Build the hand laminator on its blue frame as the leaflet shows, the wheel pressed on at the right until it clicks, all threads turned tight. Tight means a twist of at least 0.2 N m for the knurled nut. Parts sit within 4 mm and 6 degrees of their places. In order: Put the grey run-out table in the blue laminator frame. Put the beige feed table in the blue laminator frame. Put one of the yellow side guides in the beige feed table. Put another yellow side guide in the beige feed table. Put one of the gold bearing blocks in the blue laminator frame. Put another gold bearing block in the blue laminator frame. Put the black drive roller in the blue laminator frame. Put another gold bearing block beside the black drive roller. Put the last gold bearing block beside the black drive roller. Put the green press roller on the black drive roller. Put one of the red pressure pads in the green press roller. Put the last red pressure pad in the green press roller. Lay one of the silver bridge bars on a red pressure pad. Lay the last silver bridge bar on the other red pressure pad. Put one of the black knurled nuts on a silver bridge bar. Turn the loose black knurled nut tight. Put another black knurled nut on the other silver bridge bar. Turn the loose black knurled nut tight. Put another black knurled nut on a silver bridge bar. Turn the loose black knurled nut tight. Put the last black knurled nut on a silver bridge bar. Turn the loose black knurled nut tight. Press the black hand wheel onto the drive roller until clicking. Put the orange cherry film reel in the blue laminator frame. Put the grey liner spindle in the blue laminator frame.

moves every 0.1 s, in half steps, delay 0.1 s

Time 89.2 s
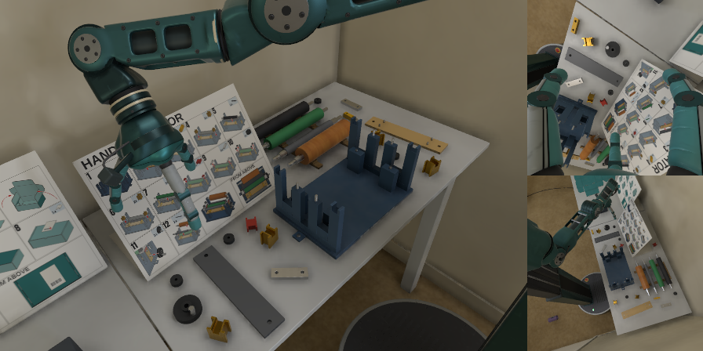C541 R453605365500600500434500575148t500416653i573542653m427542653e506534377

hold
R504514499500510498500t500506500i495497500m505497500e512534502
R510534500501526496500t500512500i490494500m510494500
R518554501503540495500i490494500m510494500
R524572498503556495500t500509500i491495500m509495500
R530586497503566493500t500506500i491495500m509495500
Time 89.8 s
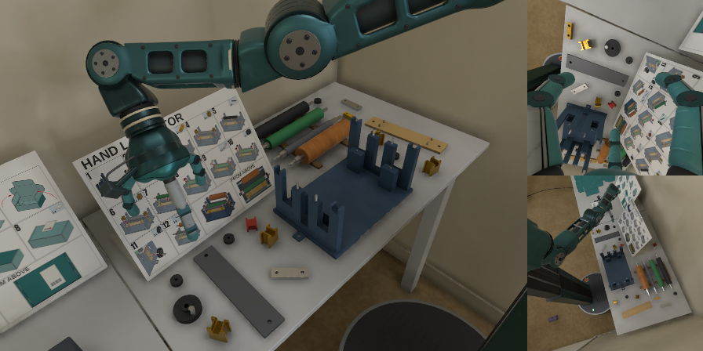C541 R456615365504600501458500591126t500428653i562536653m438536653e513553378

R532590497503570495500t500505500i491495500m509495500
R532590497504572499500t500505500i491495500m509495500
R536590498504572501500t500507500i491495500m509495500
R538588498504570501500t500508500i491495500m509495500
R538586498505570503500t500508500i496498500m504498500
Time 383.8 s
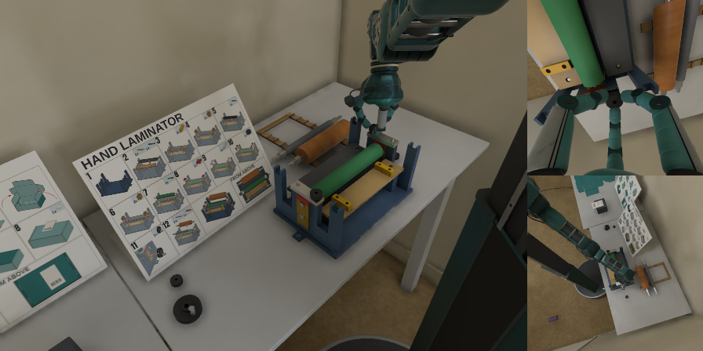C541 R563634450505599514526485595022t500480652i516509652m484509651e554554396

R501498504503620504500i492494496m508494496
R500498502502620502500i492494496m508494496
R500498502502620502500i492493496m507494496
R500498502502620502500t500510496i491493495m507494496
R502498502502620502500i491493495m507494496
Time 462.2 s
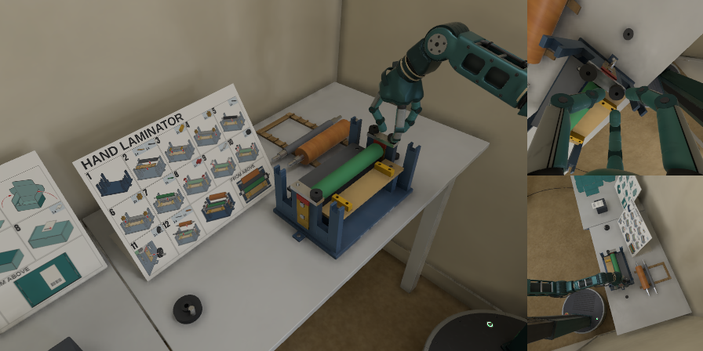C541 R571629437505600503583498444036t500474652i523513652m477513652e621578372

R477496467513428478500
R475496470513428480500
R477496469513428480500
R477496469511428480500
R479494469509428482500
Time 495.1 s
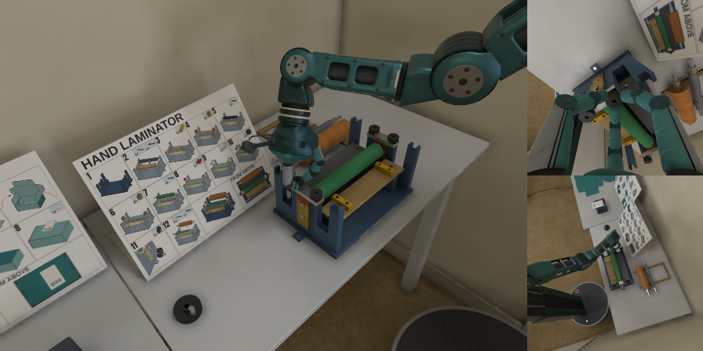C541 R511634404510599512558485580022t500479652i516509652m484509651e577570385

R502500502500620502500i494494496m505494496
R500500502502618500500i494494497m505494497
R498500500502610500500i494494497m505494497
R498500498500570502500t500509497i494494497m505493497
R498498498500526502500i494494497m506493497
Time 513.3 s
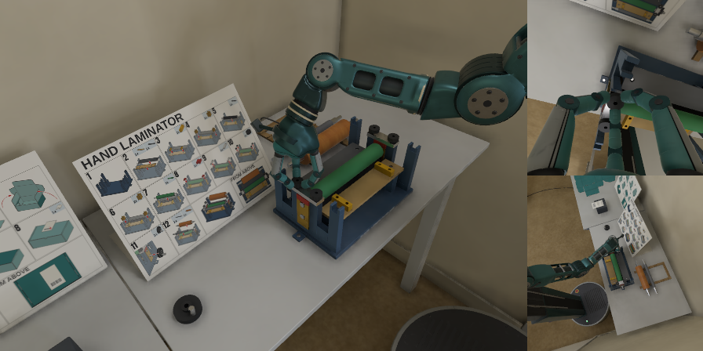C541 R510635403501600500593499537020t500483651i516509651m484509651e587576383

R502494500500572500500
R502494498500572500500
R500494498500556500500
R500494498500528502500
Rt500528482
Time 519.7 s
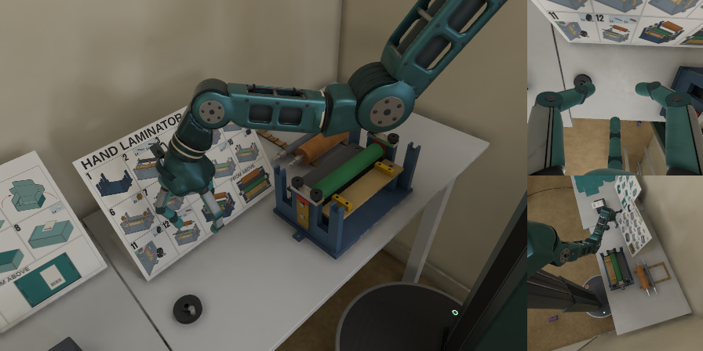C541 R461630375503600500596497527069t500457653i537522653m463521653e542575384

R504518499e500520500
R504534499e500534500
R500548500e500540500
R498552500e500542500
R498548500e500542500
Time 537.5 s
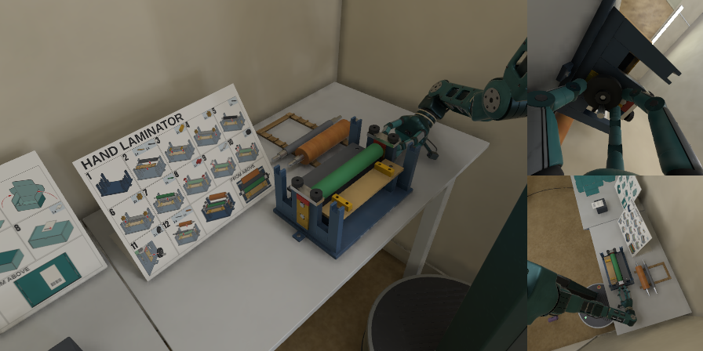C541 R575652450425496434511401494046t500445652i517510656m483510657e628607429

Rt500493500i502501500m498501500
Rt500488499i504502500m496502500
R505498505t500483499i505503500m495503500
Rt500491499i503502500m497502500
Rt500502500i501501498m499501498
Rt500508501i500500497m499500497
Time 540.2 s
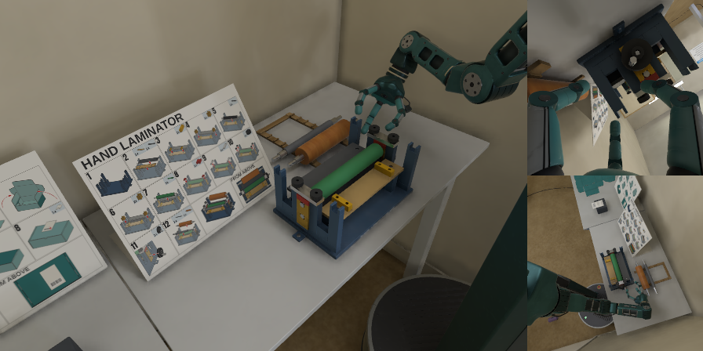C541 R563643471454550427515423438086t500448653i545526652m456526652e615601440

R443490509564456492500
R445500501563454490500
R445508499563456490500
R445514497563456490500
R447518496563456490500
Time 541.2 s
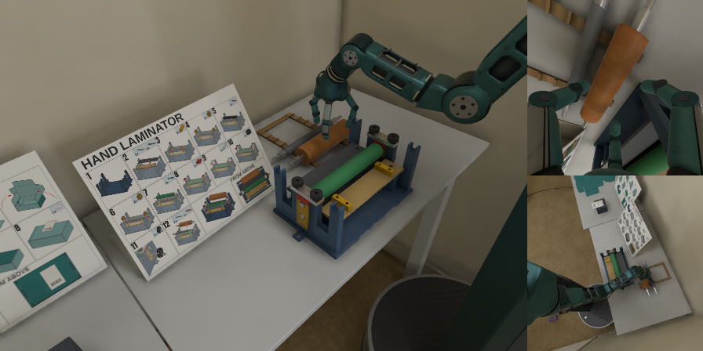C541 R538650474500600499567499426087t500448653i545526652m455526652e603603424

hold
hold
R500518502498500502500
R500536502
R502544502
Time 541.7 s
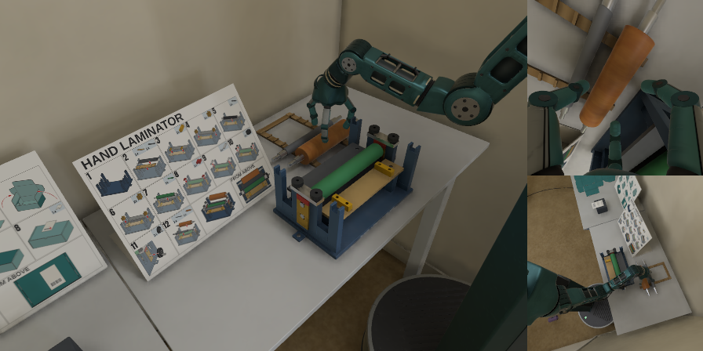C541 R538653475500600500567500426087t500448653i545526652m455526652e603603424

R500542502
R500542500
R500538500
R500522500
R500506500
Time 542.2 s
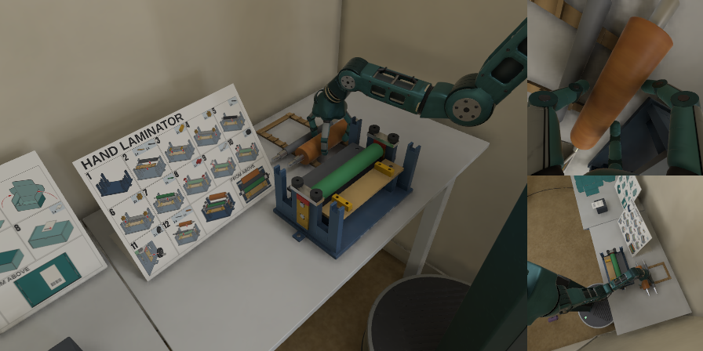C541 R538663475500600499567500426087t500448653i545526652m455526652e604604424

hold
hold
Rt500506500i495497500m505497500
Rt500511500i490494500m510494500
Rt500512500i490494500m510494500
R500500500t500504500i497498500m503498500
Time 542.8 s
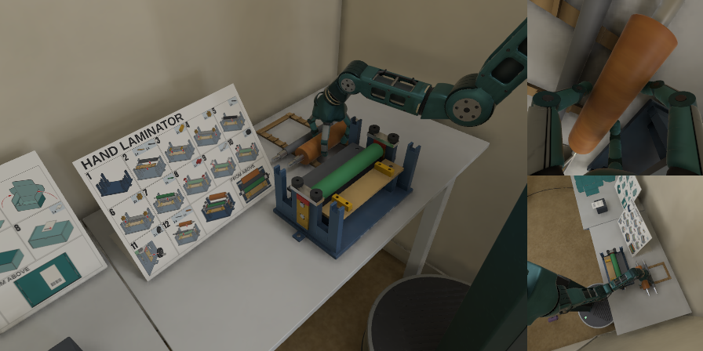C541 R538664475500600500567500426074t500455653i539523653m461523653e604604423

Rt500513496i485491496m516491496
Rt500527491i468481487m532481487
Rt500537485i457475477m543475477
Ri461478479m539478479
Ri469482483m531482483
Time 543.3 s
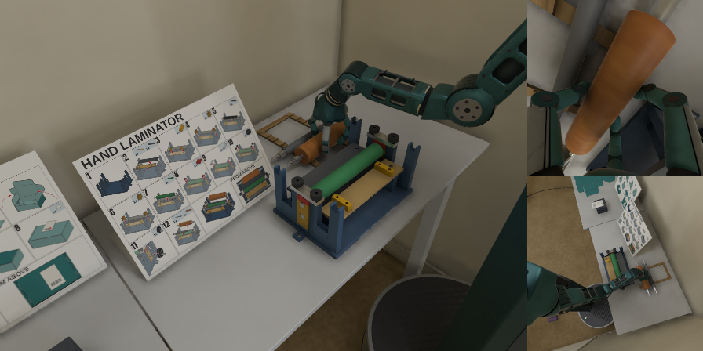C541 R539664474500600499567499426056t500450652i525515649m474515649e604604423

Ri476485488m524485488
Ri477485488m523485488
Ri477484488m523484488
Ri477483488m523483488
R496494503i478483488m522482488
R496490503i478482487m522482487
R496484503i478481487m522481487
R496478503i479481487m521480487
R498468498i479480487m521480487
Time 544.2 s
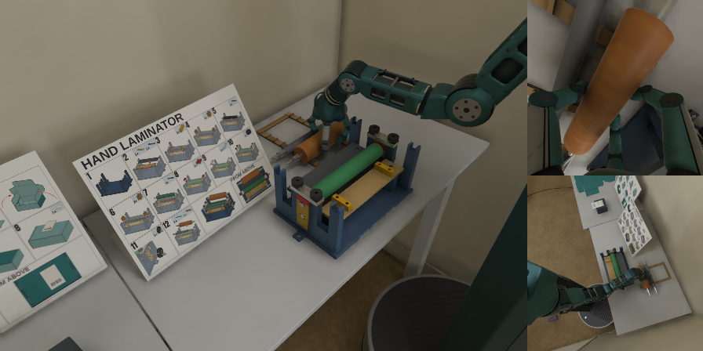C541 R538663475500600499567499426056t500450652i525515649m474515649e604604424

R497452492i480480487m520480487
R488440478502500498500i480479487m520479487
R477428457501498496500i481479488m519479488
R472420438501496494500i481479488m519479488
R470416428503496495500i482479488m519479488
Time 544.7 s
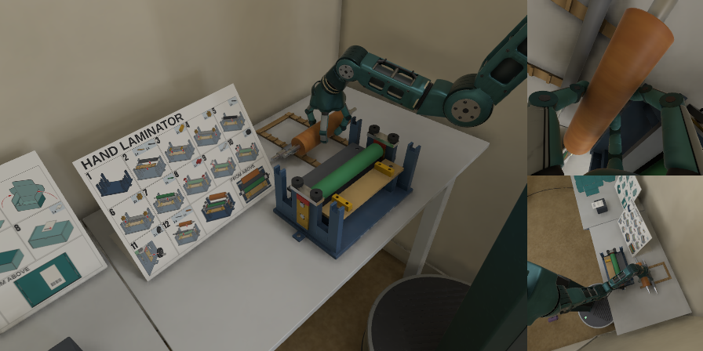C541 R535649468502600500568498426056t500450652i526515649m474515649e600603421

R475418421506498497500i482479488m518478488
R482420412504498499500i482478488m518478488
R491428406502500502500i483478488m517478488
R499444405499502506500i483478488m517478488
R507472416495506507500i484478489m516478489
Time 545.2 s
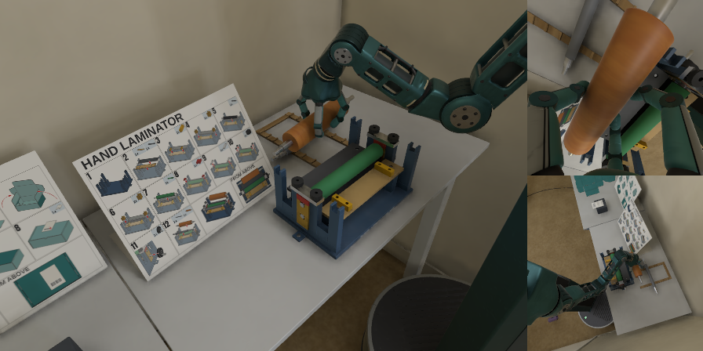C541 R530629446503600503569500427056t500450652i526515649m474515649e596603414

R508502438493508505500i484477489m516477489
R509516464492506503500t500542485i485477489m515477489
R504508487i485477489m515477489
R502500498i486477489m514477489
Ri486477489m514477489
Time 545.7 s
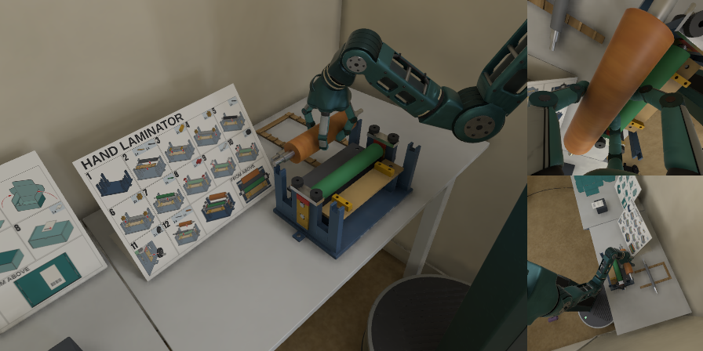C541 R531630434500600498566499425056t500450652i526515649m474515649e599604410

Ri487476490m513476490
Ri487476490m513476490
Ri488476490m512476490
R502494500i488476490m512476490
Ri488476490m512476490
R502494500i488476490m512476490
Ri488476490m512476490
Ri488476490m512476490
R502498500i488476490m512476490
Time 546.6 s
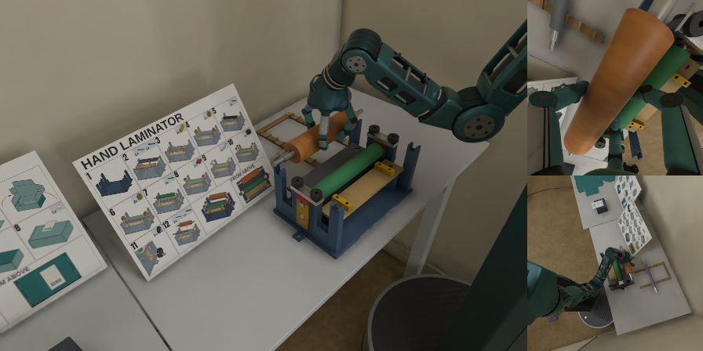C541 R531630434500600498566499425056t500451652i526515649m474515649e599604410

R500508500502500500500i488476490m512476490
R500520500i488476490m512476490
R500520500i488476490m512476490
R500516500i488476490m512476490
R500512500502500502500i488476490m512476490
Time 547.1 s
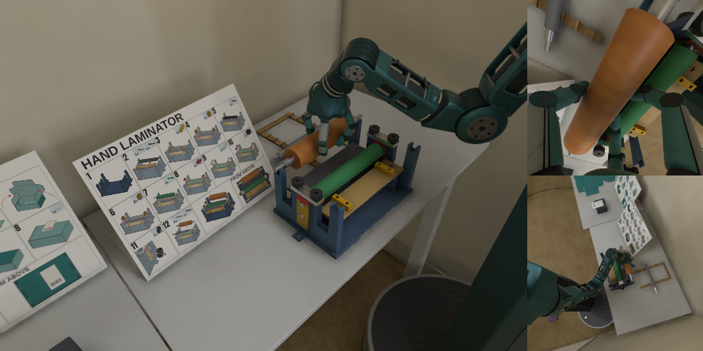C541 R530635434500600499566499425056t500451652i526515649m474515649e601605410

R502510500i488476490m512476490
R502504500i488476490m512476490
Ri488476490m512476490
Ri488476490m512476490
Ri488476490m512476490
R502502500t500533491i488484493m512484493
Rt500511498i496494498m504494498
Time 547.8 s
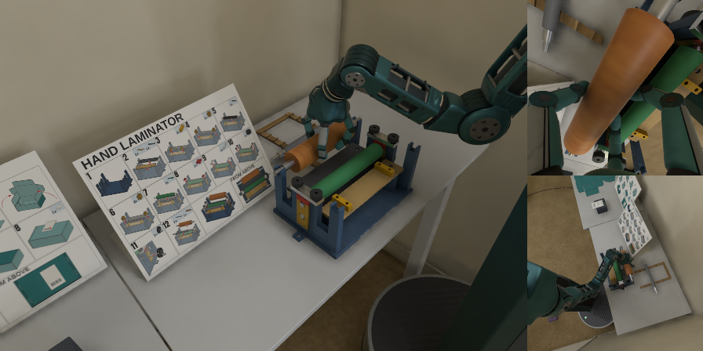C541 R531637434500600499566500425056t500450652i526515649m474515649e602605410

Rt500499500i501500500m499500500
R500502500t500499500
Rt500499500i502501500m498501500
Rt500499500i502501500m498501500
Rt500496500i507504501m493504501
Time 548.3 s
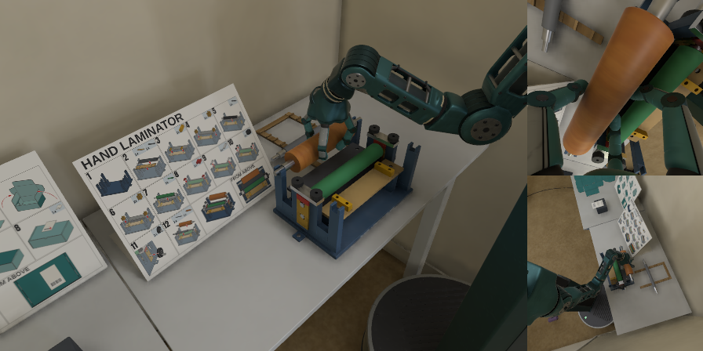C541 R531637434500600500566500425062t500447652i528516649m472516650e602605410

Ri515509502m485509502
Ri518510502m483510502
Rt500501501i510506502m490506502
R500494500t500503500m497502501
R500476500t500505500
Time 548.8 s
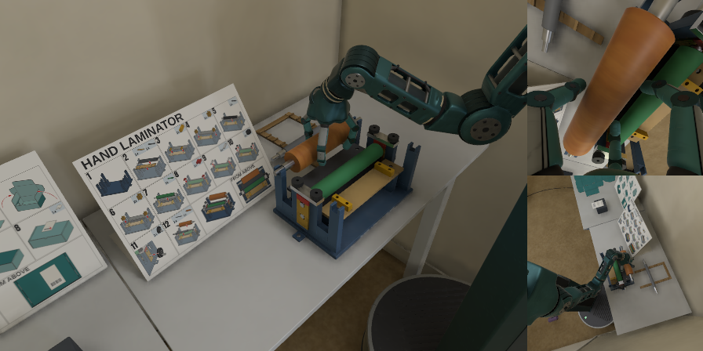C541 R531637434500600500566500425087t500445653i544525652m457525652e602605410

R500458500t500505500
R500452500t500505500
R500456500
R500474500
hold
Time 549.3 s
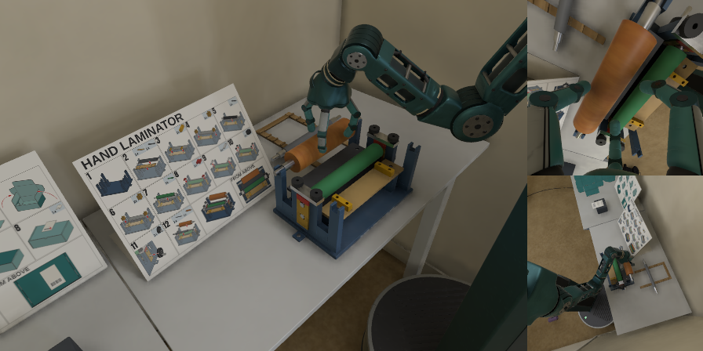C541 R531627434500600500566500425082t500451652i543525652m457525652e598603411

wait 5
R498500500
hold
hold
hold
R498494525500498498500t500506500i495497500m505497500
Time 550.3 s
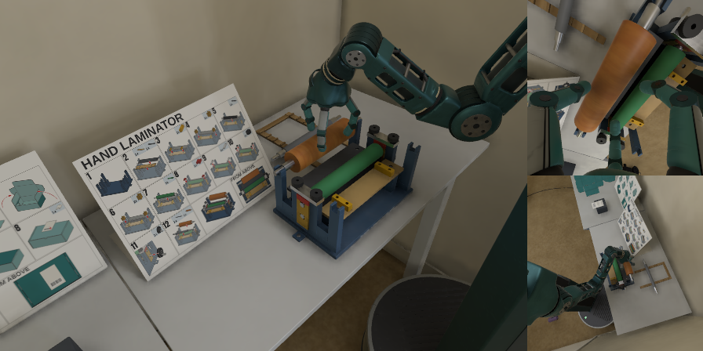C541 R530627434500600500566500425082t500451652i543525652m457525652e598603411

R494490550502496498500t500511500i490494500m510494500
R490490564504498497500t500512500i490494500m510494500
R489494569504498497500t500512500i490494500m510494500
R489504573502498498500t500501500i498499500m502499500
R490518577500498498500t500505499i493496499m507496499
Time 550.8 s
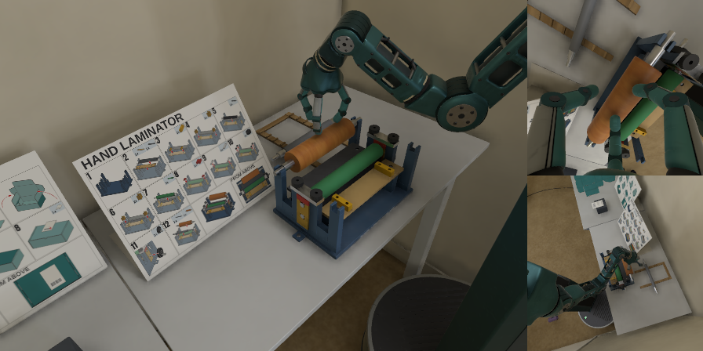C541 R528626451503600501568499426055t500465652i532518652m469518652e593600418

R492538580498500498500t500504500i497498500m503498500
R495554582t500505500i496498500m504498500
R495572584t500502500i497498500m503498500
R496580588501500504500t500506498i491495497m509495497
R498584587t500501500i498499500m502499500
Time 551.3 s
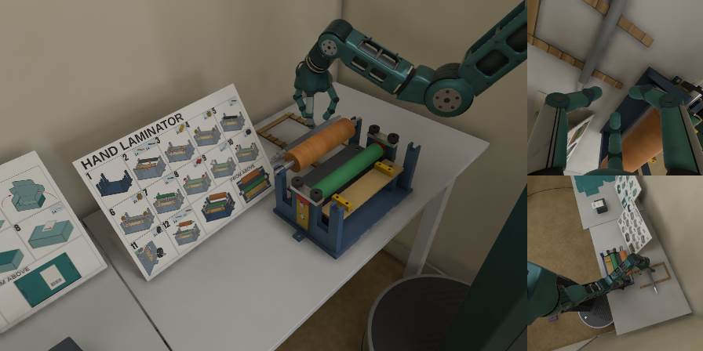C541 R527641473504600499568497426043t500470652i526515652m474515652e592597427

R499582583501502506500t500499501i501501501m498501501
R499572561
R500556536503500506500
R501532516
hold
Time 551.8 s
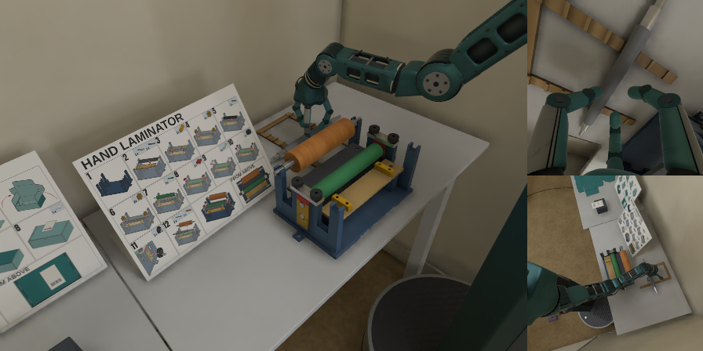C541 R526658487500600499567499426046t500469653i527516653m473516653e591594435

hold
hold
R496516503
R495532507
R497538507
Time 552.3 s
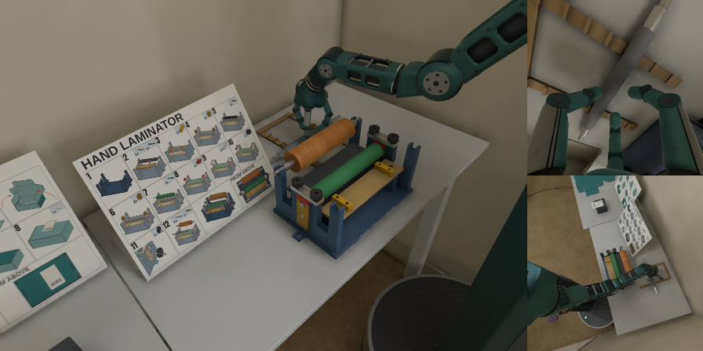C541 R526661488500600500567500426046t500469653i527516653m473516653e590593435

R500536502500502500500
R500522500
hold
hold
hold
Rt500503500i497498500m503498500
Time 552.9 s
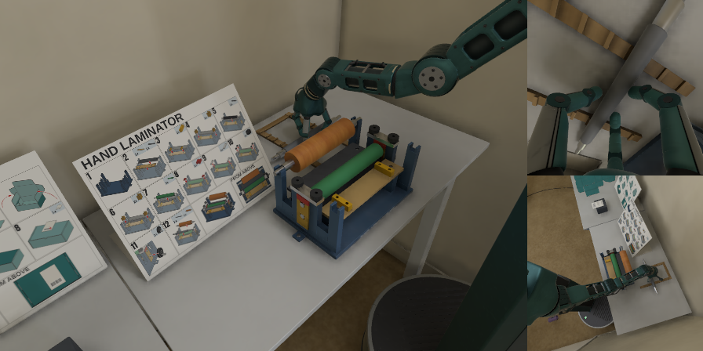C541 R526666488500600500567500426046t500469653i527516653m473516653e589592436

Rt500509500i492496500m508495500
Rt500502499i497498499m503498499
Rt500506498i492496497m508496497
R500500500t500509496i489494495m511494495
Rt500512496i487492494m513492494
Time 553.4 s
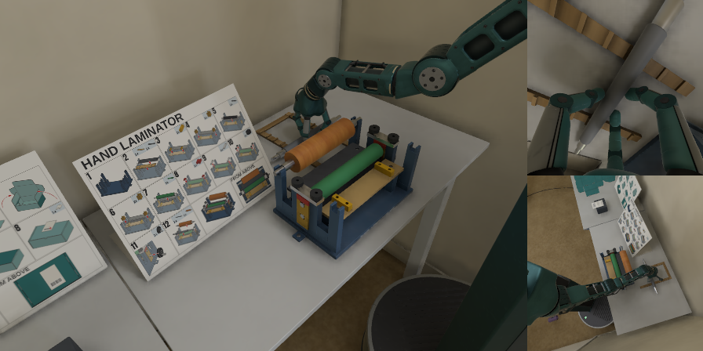C541 R526666488500600500567500426032t500474652i520512651m479512651e589592436

hold
Rt500512496i491495496m509495496
Rt500512496i491495496m509495496
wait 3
R500496502
R500492502
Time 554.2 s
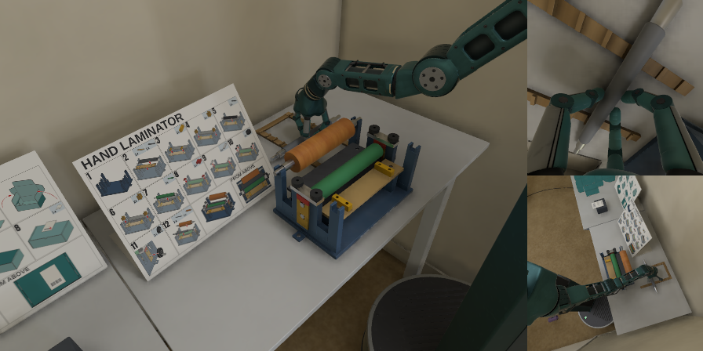C541 R526666488500600500567500426026t500473653i516509650m484509650e589592436

R500486500
R500478498
R499466496
R502452488
R507434468498500498500
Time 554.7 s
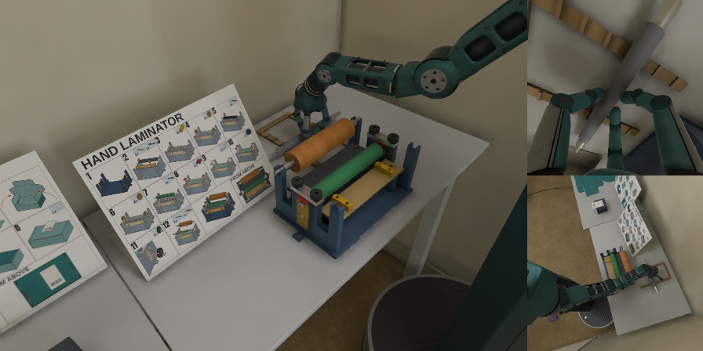C541 R526661488500600500567500426024t500472653i515508649m485509649e590594434

R512420447497500496500
R516410435497500496500
R521406426
R524408423500502498500
R526412421
